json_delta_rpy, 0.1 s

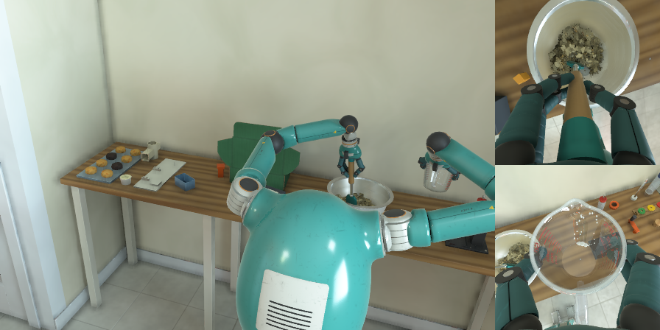R 484 -365 322, 68 -19 -71, -27 -96 0, 94, tips 0 -56 146, 12 57 147, -12 54 147. L 558 -57 209, 21 -16 -97, -30 -95 9, 11, tips 0 15 145, 12 -13 146, -12 -13 145. Base. Camera -1079 -153 1027, 85 28 -45, 33 -94 3

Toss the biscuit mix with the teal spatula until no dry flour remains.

{"right": {"grip": 0.63}, "left": {"position": {"x": -0.7, "y": -5.4, "z": -0.3}, "rotation": {"roll": 2.8, "pitch": -1.9, "yaw": -10.2}, "grip": 0.00}}
